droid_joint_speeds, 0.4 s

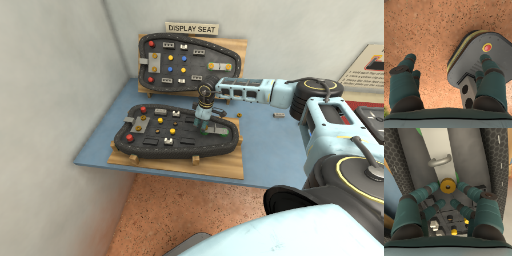R joints 74 57 -90 88 -98 72 82, 517 -305 903, 6 5 -100, -65 76 0, 32, tips 18 -25 131, 19 24 131, -19 12 128, -19 -13 128. L joints -21 28 -41 51 -163 18 -30, 64 318 485, 0 0 -100, 48 -88 0, 112, tips 19 66 131, 19 -66 131, -19 -66 131, -19 66 131. Torso joints 757. Base. Head -29 50. Camera 120 -37 1453, 56 -31 -77, -48 -88 0

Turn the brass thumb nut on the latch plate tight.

[-0.01, -0.01, 0.02, -0.01, 0.11, 0.12, -1.95, 0.77, 0.000, 0.013, 0.002, 0.000, -0.016, 0.000, 0.000, -0.006, 0.004, 0.000, 0.006, 0.003, 0.00, 0.00, 0.00, 0.00, 0.00, 0.00, 0.00, 0.00, 0.000, 0.000, 0.000, 0.000, 0.000, 0.000, 0.000, 0.000, 0.000, 0.000, 0.000, 0.000, 0.000, 0.000, 0.000, 0.000, 0.00, 0.00]
